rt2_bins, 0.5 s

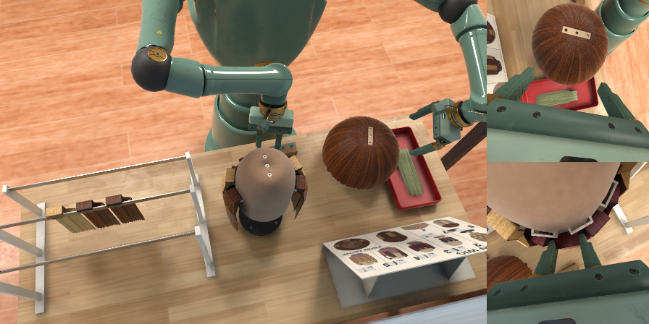R 456 -63 257, 42 -14 -89, -31 -95 1, 37. L 479 364 236, -18 -46 -87, -93 38 0, 110. Base. Camera 920 -231 1205, -42 9 -90, 20 98 0

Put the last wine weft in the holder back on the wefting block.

0 128 128 123 128 128 128 255 128 128 128 128 128 128 0 128 128 128
